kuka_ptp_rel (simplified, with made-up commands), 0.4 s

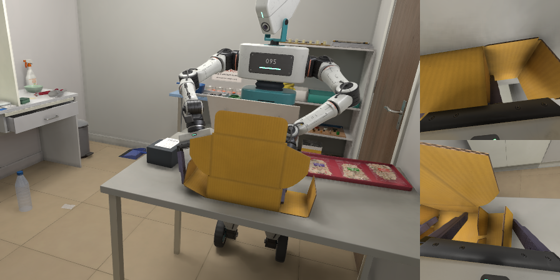R joints 72 22 -81 49 82 -46 -151, 721 -139 57, 47 32 -82, 1 -94 -35, 128. L joints 77 20 -111 70 30 -45 -91, 699 133 20, 73 0 -68, -1 100 0, 3. Torso joints 388. Base. Camera 1628 120 531, -91 -24 -33, -28 96 6

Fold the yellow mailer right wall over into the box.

R: PTP_REL {A1 -1.97, A2 3.41, A3 8.18, A4 1.37, A5 14.56, A6 0.52, A7 -7.83}
R: GRIP(109.0)
L: PTP_REL {A1 -0.05, A2 -0.02, A3 -0.01, A4 -0.06, A5 -0.05, A6 0.04, A7 0.03}
L: GRIP(0.0)
